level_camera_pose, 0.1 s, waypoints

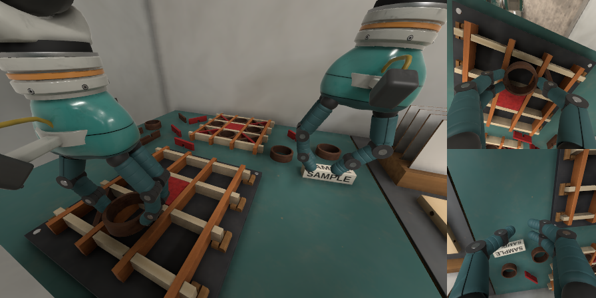R 154 138 198, -9 100 4, -91 -9 41, 20, tips 0 -19 145, 12 18 147, -12 18 147. L -132 173 147, 1 100 2, -99 1 11, 49, tips 0 33 145, 12 -34 147, -12 -33 146. Base. Head 10 30. Camera 1058, 0 50 87, 100 0 0
R539534300491600504409491541020t500500500i500500500m500500500 L467543287501600502401501511049t500500500i500500500m500500500 B500500500 E500500

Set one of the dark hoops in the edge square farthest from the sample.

R538534300492600504409491540019 L467543287501600501401501511036t500466487i500529491m500529491 E500498
